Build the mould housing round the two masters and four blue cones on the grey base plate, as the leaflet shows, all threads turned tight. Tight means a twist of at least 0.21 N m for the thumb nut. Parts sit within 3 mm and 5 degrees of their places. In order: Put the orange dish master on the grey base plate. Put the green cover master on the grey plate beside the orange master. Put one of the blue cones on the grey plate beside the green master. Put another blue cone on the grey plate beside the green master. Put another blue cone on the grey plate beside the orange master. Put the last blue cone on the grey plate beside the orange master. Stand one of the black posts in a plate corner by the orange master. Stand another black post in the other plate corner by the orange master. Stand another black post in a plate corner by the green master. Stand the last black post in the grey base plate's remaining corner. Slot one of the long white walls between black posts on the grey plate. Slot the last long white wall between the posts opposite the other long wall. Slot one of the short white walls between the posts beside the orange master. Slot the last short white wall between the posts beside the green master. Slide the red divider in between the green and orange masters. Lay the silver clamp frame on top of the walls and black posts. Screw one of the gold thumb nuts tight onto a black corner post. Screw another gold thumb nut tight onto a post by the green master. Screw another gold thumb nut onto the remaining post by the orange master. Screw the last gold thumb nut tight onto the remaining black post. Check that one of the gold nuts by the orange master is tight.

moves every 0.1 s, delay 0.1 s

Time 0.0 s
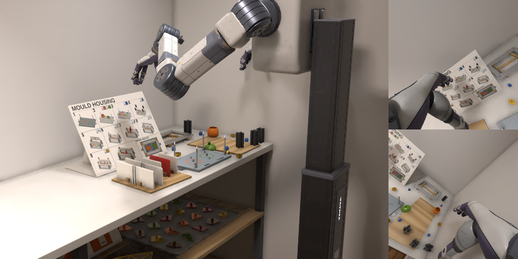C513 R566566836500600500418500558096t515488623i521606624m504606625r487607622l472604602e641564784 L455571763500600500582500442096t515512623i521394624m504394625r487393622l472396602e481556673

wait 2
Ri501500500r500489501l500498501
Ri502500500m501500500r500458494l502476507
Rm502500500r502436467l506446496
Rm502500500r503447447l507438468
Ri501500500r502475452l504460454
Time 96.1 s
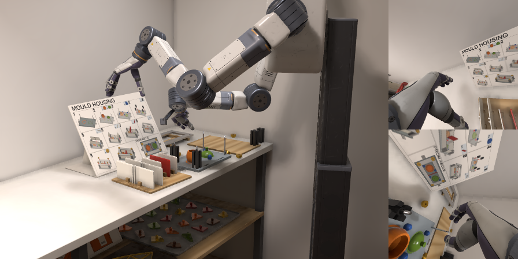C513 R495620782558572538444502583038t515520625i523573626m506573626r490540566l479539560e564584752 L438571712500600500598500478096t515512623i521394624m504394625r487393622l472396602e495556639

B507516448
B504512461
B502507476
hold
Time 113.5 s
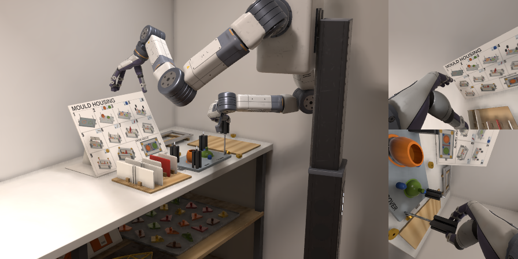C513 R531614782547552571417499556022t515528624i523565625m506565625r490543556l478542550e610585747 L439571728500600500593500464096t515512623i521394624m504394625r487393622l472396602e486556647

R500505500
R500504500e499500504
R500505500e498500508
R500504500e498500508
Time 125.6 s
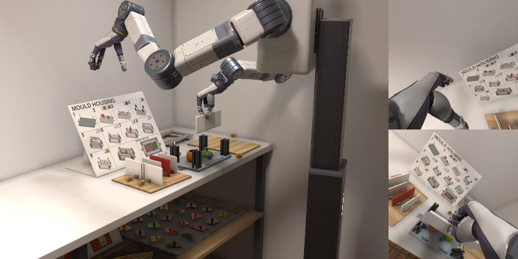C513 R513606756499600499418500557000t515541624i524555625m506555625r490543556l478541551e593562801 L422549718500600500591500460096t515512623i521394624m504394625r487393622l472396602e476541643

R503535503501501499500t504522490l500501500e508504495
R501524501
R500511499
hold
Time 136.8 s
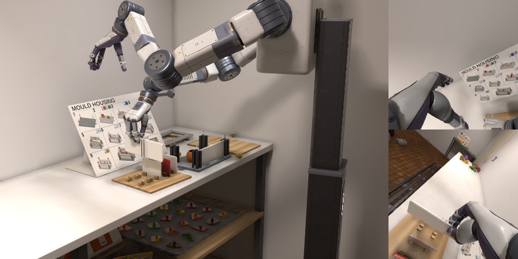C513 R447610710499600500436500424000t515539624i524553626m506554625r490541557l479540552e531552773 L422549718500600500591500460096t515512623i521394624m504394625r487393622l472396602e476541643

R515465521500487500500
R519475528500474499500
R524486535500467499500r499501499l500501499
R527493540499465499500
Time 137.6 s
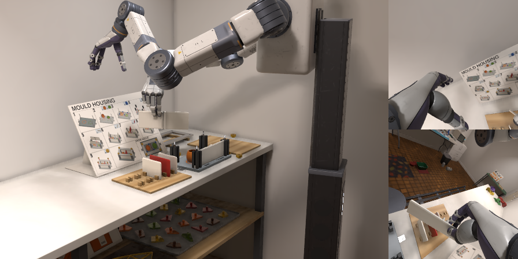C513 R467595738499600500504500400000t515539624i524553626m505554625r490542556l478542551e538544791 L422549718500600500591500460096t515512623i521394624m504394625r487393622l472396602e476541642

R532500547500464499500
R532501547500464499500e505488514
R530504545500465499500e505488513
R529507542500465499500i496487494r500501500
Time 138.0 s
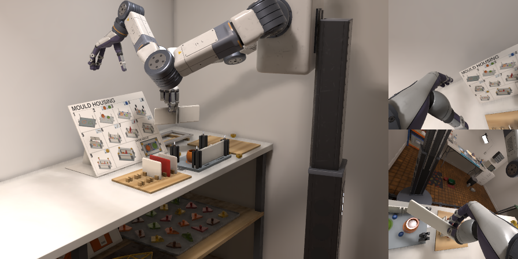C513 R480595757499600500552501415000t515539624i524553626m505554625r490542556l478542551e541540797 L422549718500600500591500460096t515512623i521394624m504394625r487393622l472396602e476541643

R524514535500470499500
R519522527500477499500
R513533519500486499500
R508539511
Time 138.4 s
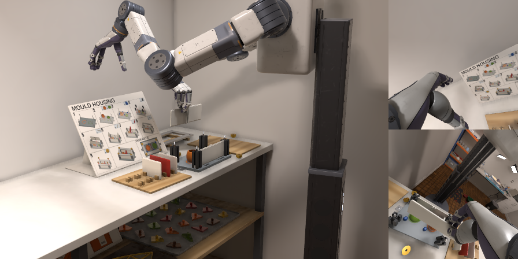C513 R489602771499600500580500441000t514539624i522553625m505554625r490543556l478542551e544540799 L422549718500600500591500460096t515512623i521394624m504394625r487393622l472396602e476541643

R503538505
R501529502
R500516500
hold
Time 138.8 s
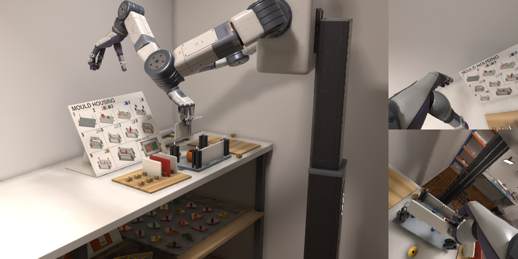C513 R490616773500600499582500442000t514539624i522553625m505554625r490543556l478542551e543545795 L422549718500600500591500460096t515512623i521394624m504394625r487393622l472396602e476541643

R500500499
hold
R500500500
R500501501498500500500t502521491i498488495
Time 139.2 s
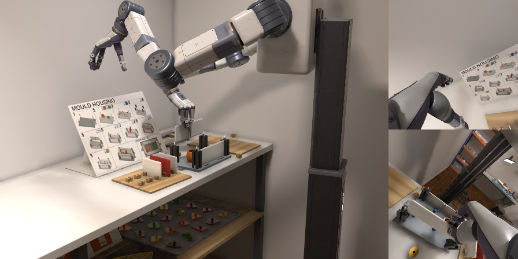C513 R491616773500600500582500442000t514539624i522553625m505554625r490543556l478542551e543545795 L422549718500600500591500460096t515512623i521394624m504394625r487393622l472396602e476541643

R501502501497500499500
R501504501497500499500
R501505501499500499500
R500505500
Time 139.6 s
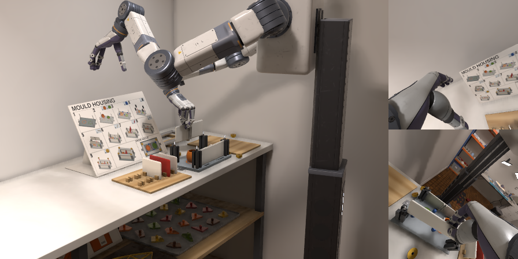C513 R491618773501600496582497442000t514539624i523553625m505554625r490543556l478542551e543546794 L422549718500600500591500460096t515512623i521394624m504394625r487393622l472396602e476541643

R500505500
R501504502
R502502503
R501503502501500500500
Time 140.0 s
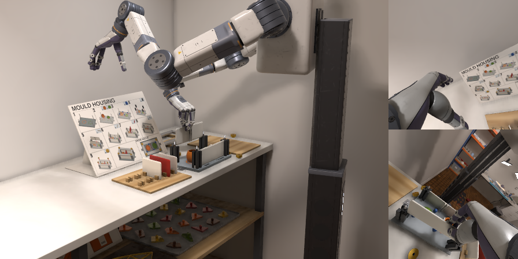C513 R491620774501600496582497442000t514539624i523553625m505554625r490543556l478542551e543546794 L422549718500600500591500460096t515512623i521394624m504394625r487393622l472396602e476541643

R500504499502500499500
R499505498502500498500
R498505498
R498506498501500499500
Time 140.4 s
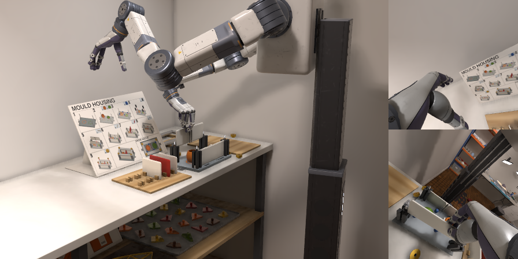C513 R491622773503600499582497442000t514539624i523553625m505554625r490543556l478542551e541547792 L422549718500600500591500460096t515512623i521394624m504394625r487393622l472396602e476541643

R499506499
R500504499501500500500
R500502499
hold
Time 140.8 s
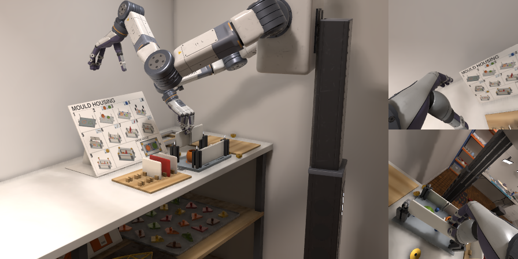C513 R491624773503600500581497442000t514539624i523553625m505554625r490543556l478542551e540547791 L422549718500600500591500460096t515512623i521394624m504394625r487393622l472396602e476541643

hold
R500511500
R499523499
R500527499
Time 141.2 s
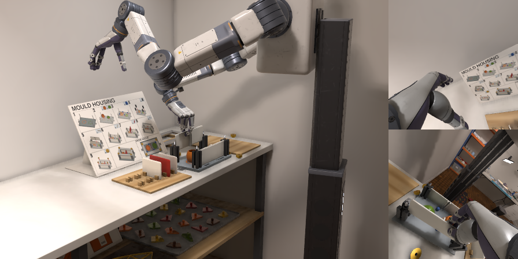C513 R491628773504600500581497442000t514539624i523553625m505554625r490543556l478542551e539549788 L422549718500600500591500460096t515512623i521394624m504394625r487393622l472396602e476541643

R499523499
R499518499
R499513498
R499507498
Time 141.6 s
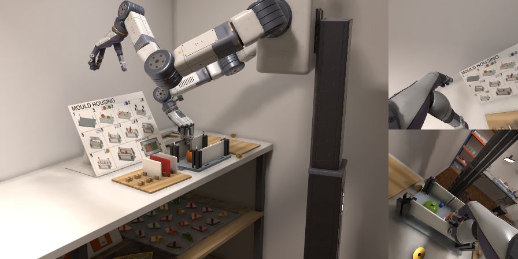C513 R491636773504600500581497442000t514539624i523554626m505554625r490543556l478542551e536551782 L422549718500600500591500460096t515512623i521394624m504394625r487393622l472396602e476541643

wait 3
Rt501511497i499493498m500495498
R499499498t499500500i500499500m500499500
Rt500498500i500502500m500502500
Rt500496500i500505500m500504500
R499499499t500495499i500508499m500507499r500499502l500499501
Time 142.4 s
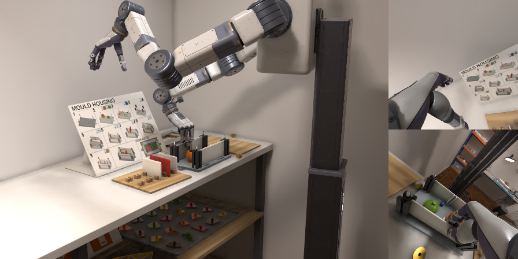C513 R490637772503600500582497442003t514537624i523555626m505555625r490543556l478542551e536552781 L422549718500600500591500460096t515512623i521394624m504394625r487393622l472396602e476541643

Rt500495500r500497503l501498505
Rt501497500i501503500m501504500r500498506l500499504
Rr500499504l501498504
Rr500500503l500499504
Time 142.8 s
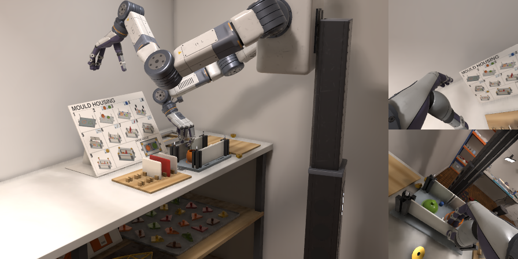C513 R490637772503600500582497442015t515532624i523562625m506561625r490540560l478540555e536552781 L422549718500600500591500460096t515512623i521394624m504394625r487393622l472396602e476541643

Rr500500502l501499504
R500492500r500500502
R500479499r500500502e504491516
R498470495500503500500t500496500i500505499m500504500r500500502l500500501e507488521
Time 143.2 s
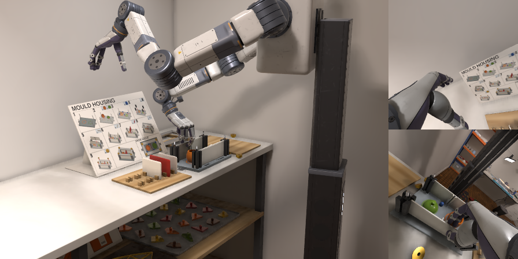C513 R490634772504600500582497442015t515532624i524561626m506562625r490540563l479539559e537550785 L422549718500600500591500460096t515512623i521394624m504394625r487393622l472396602e476541643

R495468489500509500500r500500502
R493475482500518500500i500504500r500500502
R491484477500528500500
R490493473500534500500
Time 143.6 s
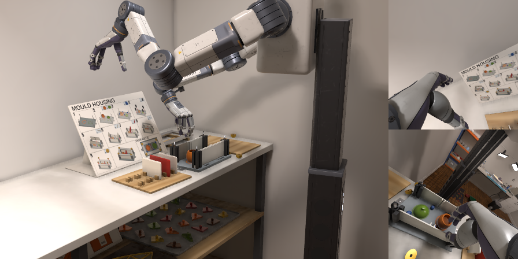C513 R488623767503600500570498428023t515528624i524566625m506565625r490540566l478539559e542548791 L422549718500600500591500460096t515512623i521394624m504394625r487393622l472396602e476541643

R488497471500535500500
R488499470500536501500
R488501469501536501500e519510506
R488501468501536501500e518509506
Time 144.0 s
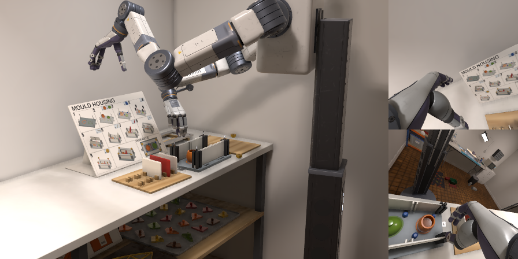C513 R483621754503600499526499403023t515528624i524566625m506566625r490540566l478539559e549553793 L422549718500600500591500460096t515512623i521394624m504394625r487393622l472396602e476541643

R487500468500536501500
R487500467500537502500
R487501468501536502500
R488502469501535501500
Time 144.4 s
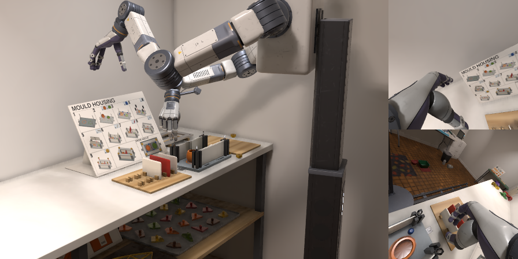C513 R478621741501600500474500403023t515528624i524566625m506566625r490540566l478539559e555557794 L422549718500600500591500460096t515512623i521394624m504394625r487393622l472396602e476541643

R489504472500534501500
R491509478500526502500
R495518486500514502500
R498519494
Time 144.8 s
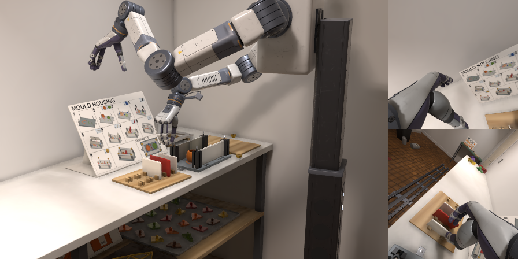C513 R474624731500600500438500422023t515528624i524566625m506566625r490540566l478539559e557562790 L422549718500600500591500460096t515512623i521394624m504394625r487393622l472396602e476541643

hold
R500503500
hold
hold
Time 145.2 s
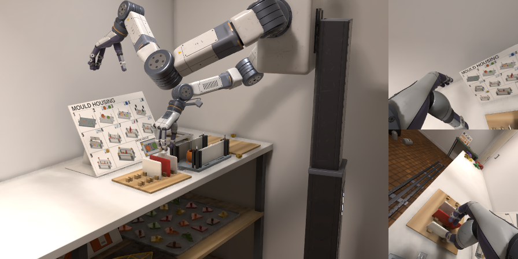C513 R473628730500600500436499423023t515528624i524566625m506566625r490540566l478539559e557563789 L422549718500600500591500460096t515512623i521394624m504394625r487393622l472396602e476541643

R500500500
R500502500
R499511501
R499520501
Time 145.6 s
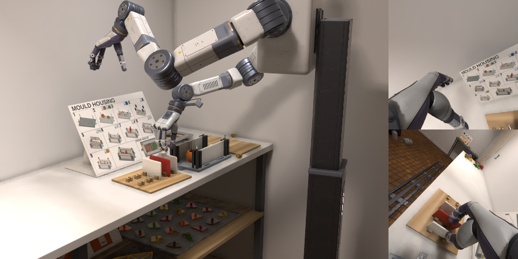C513 R473629730499600500436500423023t515528624i524566625m506566625r490540566l478539559e557563788 L422549718500600500591500460096t515512623i521394624m504394625r487393622l472396602e476541643

R499524501
R500520500t500505500i500495500m500496500
R500513500
Ri500494500m500495500
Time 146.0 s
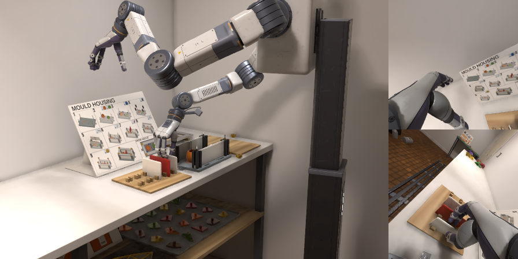C513 R473638730500600500436500423017t515531624i524562626m506563625r490540566l478539559e557565785 L422549718500600500591500460096t515512623i521394624m504394625r487393622l472396602e476541643

R500501500t500504500i500494500m500495500
Rt500503500i500494500m500495500
Rt500503500i500494500m500495500
Rt500504500i500494500m500495500
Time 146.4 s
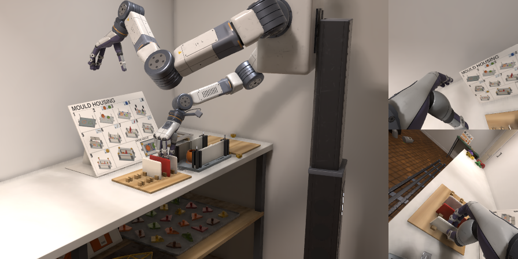C513 R473638730499600500436500423006t515535624i524556626m506557625r490540566l478539559e557566785 L422549718500600500591500460096t515512623i521394624m504394625r487393622l472396602e476541643

Rt500504500i500495500m500495500
Rt500502500i500498499m500495500
Rt500504498i499496498m500499499
Rt501513495i498493497m500496497r500500498l500501498
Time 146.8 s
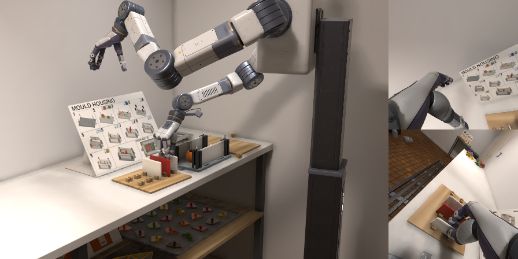C513 R473638730499600500436500423002t515536625i524553626m506553626r490540566l478539559e557566785 L422549718500600500591500460096t515512623i521394624m504394625r487393622l472396602e476541643

Rt502522491i497489496m499493495r500500497l501500497
Rt502522491i497488495m499491495l501501497
R500498500r500500497l501501497
R500489500i496488495r500500497
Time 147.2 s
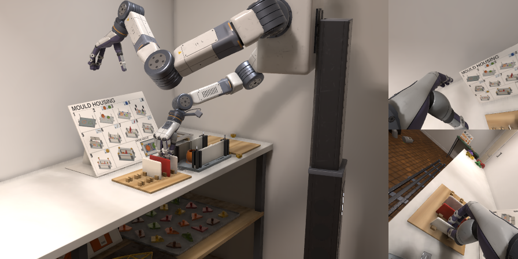C513 R473638730500600500436499423000t515538624i525552626m506553624r490540563l479540556e557566785 L422549718500600500591500460096t515512623i521394624m504394625r487393622l472396602e476541643

R501477501l500500498
R504468505r500500497l500500498
R510464511500499499500
R519468521500497499500t503521492r500501497l500501498
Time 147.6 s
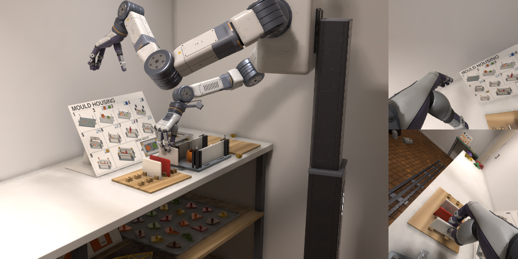C513 R475626732500600500436500423000t515538624i523552626m506553624r490540559l479540554e559562791 L422549718500600500591500460096t515512623i521394624m504394625r487393622l472396602e476541643

R527474529500496500500
R531480532500496500500e528480532
R530483530500496499500r500501498l500501498
R521492523500497499500
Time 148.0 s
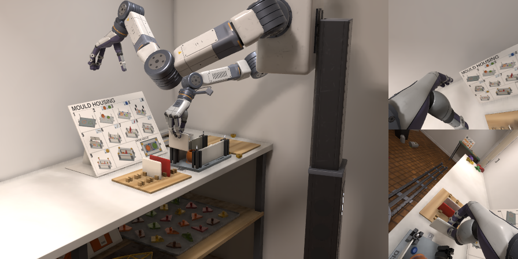C513 R487617745499600500441500419000t515538624i523552626m506553625r490541557l478541552e570554803 L422549718500600500591500460096t515512623i521394624m504394625r487393622l472396602e476541643

R513503513500498499500
R505505505r499502499
hold
hold
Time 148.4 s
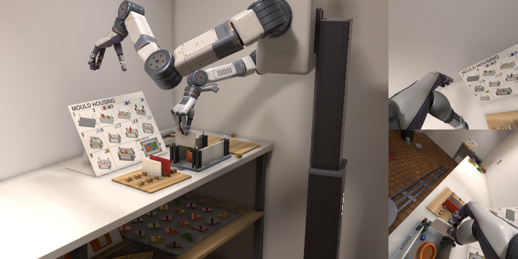C513 R490617748500600500442500418000t515538624i523552626m506553625r490543556l478542551e573553805 L422549718500600500591500460096t515512623i521394624m504394625r487393622l472396602e476541643

R500500500
R501500500500500501500
R502501500500501503500
R504502499501501505500
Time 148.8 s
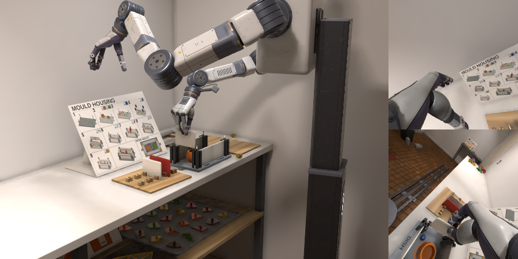C513 R490617748498600500442499419000t515538624i523552626m506553625r490543556l478542551e574553806 L422549718500600500591500460096t515512623i521394624m504394625r487393622l472396602e476541643

R504503499501501504500
R502504499
R500505500
R500506500
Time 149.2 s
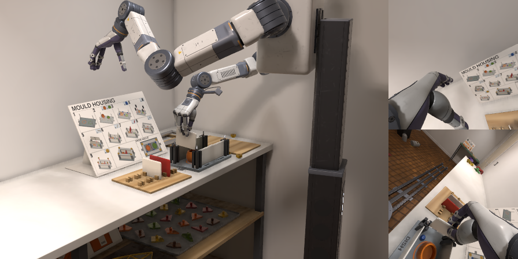C513 R491619748495600501441498419000t515538624i523552626m506553625r490543556l478542551e576554806 L422549718500600500591500460096t515512623i521394624m504394625r487393622l472396602e476541643

R501504499
R502503498
R501503499499500499500
R499504500498500498500
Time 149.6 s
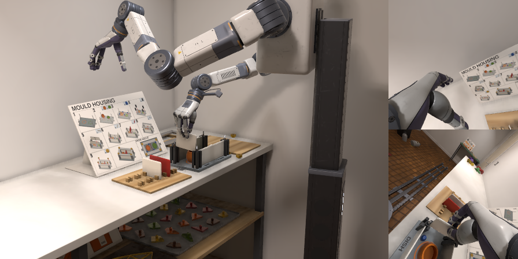C513 R492621748495600501441498419000t515538624i523552626m506553625r490543556l478542551e576555805 L422549718500600500591500460096t515512623i521394624m504394625r487393622l472396602e476541643

R498504502497500497500
R497505502497500496500
R497505502498500497500
R498505501499500498500
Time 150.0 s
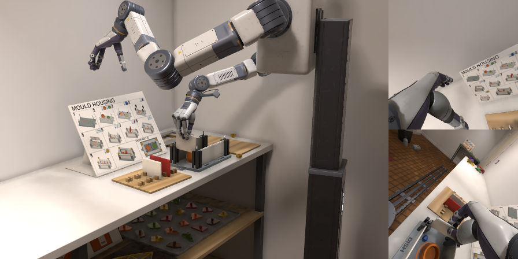C513 R491623748500600497441498419000t515538624i523552626m506553625r490543556l478542551e574555804 L422549718500600500591500460096t515512623i521394624m504394625r487393622l472396602e476541643

R499504501
hold
hold
R500511500
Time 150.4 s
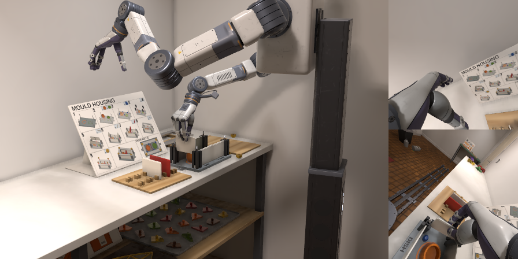C513 R490624748501600497441498419000t515538624i523552626m506553625r490543556l478542551e574556804 L422549718500600500591500460096t515512623i521394624m504394625r487393622l472396602e476541643

R500523501
R500528500
R500524500
R500519500
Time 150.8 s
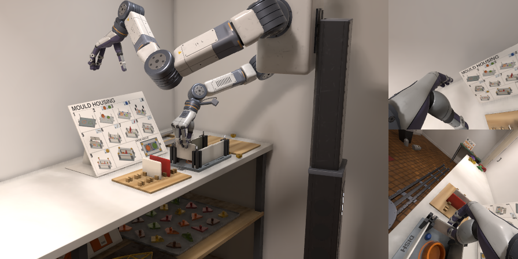C513 R490634748501600497441498419000t515538624i523552626m506553625r490543556l478542551e573559800 L422549718500600500591500460096t515512623i521394624m504394625r487393622l472396602e476541643

R500513501
R500506500
R500502500
R500500500
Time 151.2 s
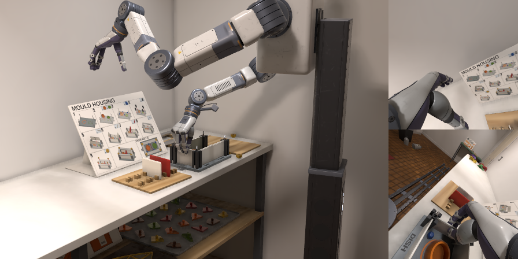C513 R490637748501600497441498419000t515538624i523552626m506553625r490543556l478542551e573561799 L422549718500600500591500460096t515512623i521394624m504394625r487393622l472396602e476541643

hold
Rt502516494i498490496m500494497
R500499500t501505498i499497499m500498499
Rt500499500i500501500m500501500
R500499500t500497500i500503500m500503500
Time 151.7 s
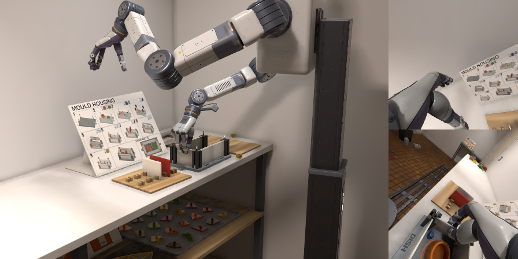C513 R490637748501600497441498419001t515537624i524553626m506554625r490543556l478542551e573560799 L422549718500600500591500460096t515512623i521394624m504394625r487393622l472396602e476541643

Rt500495500i500506500m500505500
Rt500494500i501511500m500507500r500498504l500498504
Rt500497500i500507499m500505500r500499504l500499503
Ri500503499r500498507l501498506
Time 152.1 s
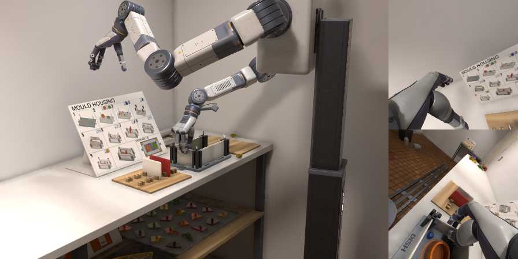C513 R490637748501600497441498419013t515532624i524561626m506560625r490542558l478541552e573560799 L422549718500600500591500460096t515512623i521394624m504394625r487393622l472396602e476541643

Rr500500504
R500498500i500499500r500500504l500500503
R500489500r500500502l500500502
R500479500r500500502l500500502
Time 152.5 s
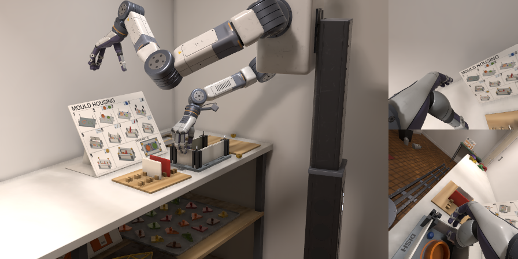C513 R490636748501600497441498419015t515532624i524562625m506561625r490541563l478540557e573560800 L422549718500600500591500460096t515512623i521394624m504394625r487393622l472396602e476541643

R500476501
R500480500r500500501
R500488500r500499501l501500501
R500495500
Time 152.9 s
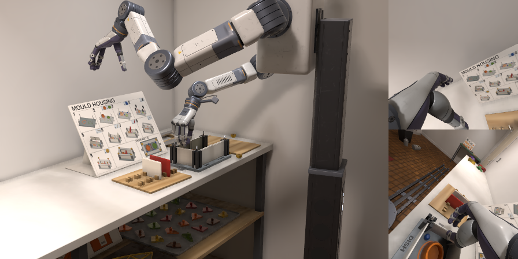C513 R490627748501600497441498419014t515532624i524561625m506561625r490541565l478540559e574557802 L422549718500600500591500460096t515512623i521394624m504394625r487393622l472396602e476541643

Rr500499501
hold
hold
Re503507495
Re508516488
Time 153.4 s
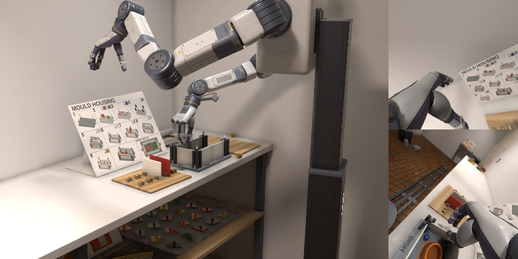C513 R490627749501600497441498419014t515532624i524561625m506561625r490540566l479540559e574558802 L422549718500600500591500460096t515512623i521394624m504394625r487393622l472396602e476541643

Re511521482
Re511522480
Re510521479
Re509521477
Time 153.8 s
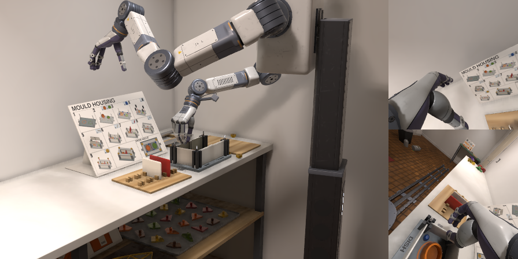C513 R490627748501600496441498419014t515532624i524561625m506561625r490540566l479540560e579567794 L422549718500600500591500460096t515512623i521394624m504394625r487393622l472396602e476542643

Re508520475
Re506520473
Re504514480
hold
